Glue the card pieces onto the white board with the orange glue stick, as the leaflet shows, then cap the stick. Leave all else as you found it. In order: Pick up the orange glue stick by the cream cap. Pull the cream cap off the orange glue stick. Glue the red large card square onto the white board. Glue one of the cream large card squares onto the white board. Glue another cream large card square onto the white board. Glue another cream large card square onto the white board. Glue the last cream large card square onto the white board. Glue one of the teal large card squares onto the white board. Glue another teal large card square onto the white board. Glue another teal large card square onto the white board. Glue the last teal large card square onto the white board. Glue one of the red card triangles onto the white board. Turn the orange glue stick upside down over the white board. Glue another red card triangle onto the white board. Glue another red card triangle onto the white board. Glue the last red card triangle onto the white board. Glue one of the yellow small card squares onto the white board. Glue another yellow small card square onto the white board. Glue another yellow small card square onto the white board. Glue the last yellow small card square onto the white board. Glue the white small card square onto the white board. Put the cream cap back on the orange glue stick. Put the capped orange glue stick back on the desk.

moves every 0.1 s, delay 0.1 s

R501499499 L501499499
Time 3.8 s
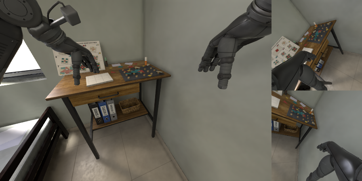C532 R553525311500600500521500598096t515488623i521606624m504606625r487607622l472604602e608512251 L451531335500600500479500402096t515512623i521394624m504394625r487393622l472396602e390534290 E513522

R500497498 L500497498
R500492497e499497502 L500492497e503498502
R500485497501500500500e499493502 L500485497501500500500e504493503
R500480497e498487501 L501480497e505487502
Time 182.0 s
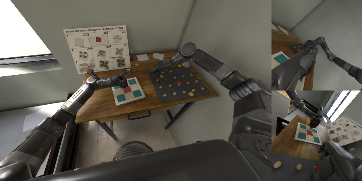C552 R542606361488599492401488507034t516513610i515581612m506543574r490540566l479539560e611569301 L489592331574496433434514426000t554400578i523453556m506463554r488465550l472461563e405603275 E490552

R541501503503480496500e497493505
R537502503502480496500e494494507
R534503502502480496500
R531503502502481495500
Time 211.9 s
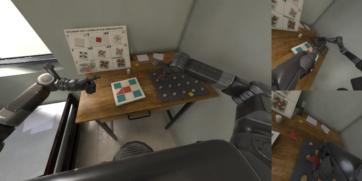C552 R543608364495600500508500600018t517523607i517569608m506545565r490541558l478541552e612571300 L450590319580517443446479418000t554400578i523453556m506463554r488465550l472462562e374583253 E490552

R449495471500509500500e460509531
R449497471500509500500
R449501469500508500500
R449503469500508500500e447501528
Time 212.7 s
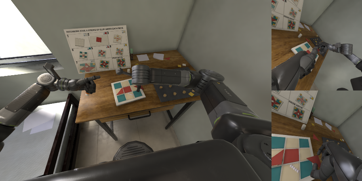C552 R502609341495600502533500594018t517523607i517569608m506545565r490542557l478541552e572571323 L451590319580517443446480418000t554400578i523453556m506463554r488465550l472462562e375583253 E490552

R487514491e482494505 L502498499500500500500
R497506496
L502498499
R502499499
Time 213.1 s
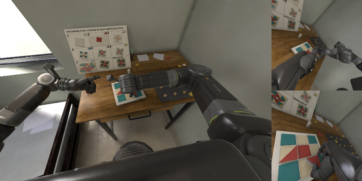C552 R497615338495600502538499592018t517523607i517569608m506545565r490542557l478541552e568570325 L451590319580517443446480418000t554400578i523453556m506463554r488465550l472462562e375583253 E490552

hold
hold
hold
R502499500
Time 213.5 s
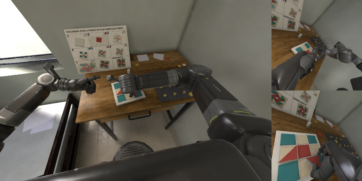C552 R497615338495600502538500593018t517523607i517569608m506545565r490542557l478541552e567570325 L451590319580517443446480418000t554400578i523453556m506463554r488465550l472462562e375583253 E490552

hold
hold
hold
R496502498500501501500e494495502
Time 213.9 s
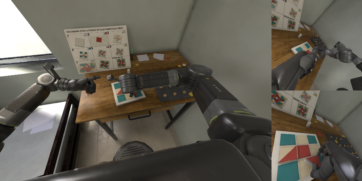C552 R497615338495600502538500593018t517523607i517569608m506545565r490542557l478541552e568570325 L451590319580517443446480418000t554400578i523453556m506463554r488465550l472462562e375583253 E490552

R490505497500502501500e488492504
R489506497e486491504
R492507497e489493503
R496506498e494494502
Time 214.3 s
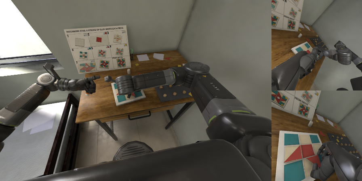C552 R493617337495600502540500592018t517523607i517569608m506545565r490542557l478541552e564568326 L451590319580517443446480418000t554400578i523453556m506463554r488465550l472462562e375583253 E490552

R500506499e497495501
R502503500e499498500
Rt500502499e499499500
Rt500501500i500499500e499496501
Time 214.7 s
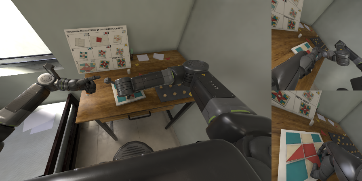C552 R493619337495600502540500592018t517523607i517569608m506545565r490542557l478541552e563566326 L451590319580517443446480418000t554400578i523453556m506463554r488465550l472462562e375583253 E490552

R501498499t500499500i500501500
Rt500498500i500502500e499494501
Rt500497500i500503500
Rt499496500i499506500m500499504r500499504l500499503
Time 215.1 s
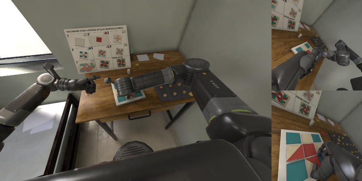C552 R493619337495600502539500592020t517522607i517570608m506545565r490542557l478541552e563564327 L451590319580517443446480418000t554400578i523453556m506463554r488465550l472462562e375583253 E490552

Ri499504500m500500506
Rm500500506
Rm500500505r500500502l500500502
R501498499m500499504r500500502e499496501
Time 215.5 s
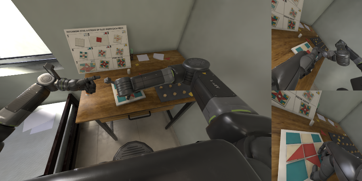C552 R493619337495600502539500592026t516519607i516575608m506544571r490541561l478540555e563564327 L451590319580517443446480418000t554400578i523453556m506463554r488465550l472462562e375583253 E490552

Rt500503500i500497500r500499505l501499504e499491502
R499497496t501508500i501491500l501499504
R498496494t501511500i501488500e495490502
R498497495i501488500
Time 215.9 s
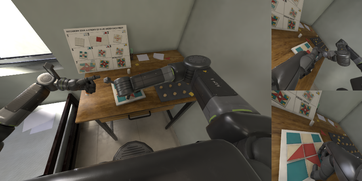C552 R492618336494600502539500592015t517525607i517567608m506543574r490540566l479539559e561560327 L451589319580517443446480418000t554400578i523453556m506463554r488465550l472462562e375583253 E490552

R500499497t501506500i501494500
R501503498t501505500i501494500e497498500
R502505499t500505500e498498500
R501504500t500502499i500498499e497498500
